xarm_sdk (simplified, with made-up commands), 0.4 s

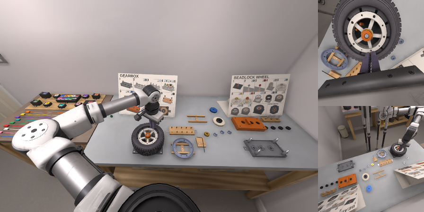R 656 35 113, 0 0 -100, 59 81 0, 4. Base. Head 0 42. Camera 253 1 627, 74 0 -67, 0 -100 0
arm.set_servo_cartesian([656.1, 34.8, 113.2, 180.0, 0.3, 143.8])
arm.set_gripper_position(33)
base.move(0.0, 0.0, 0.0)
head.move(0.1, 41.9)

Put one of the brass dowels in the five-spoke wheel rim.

arm.set_servo_cartesian([656.2, 34.1, 103.7, 179.8, 0.2, 143.7])
arm.set_gripper_position(0)
base.move(0.0, -0.1, 0.0)
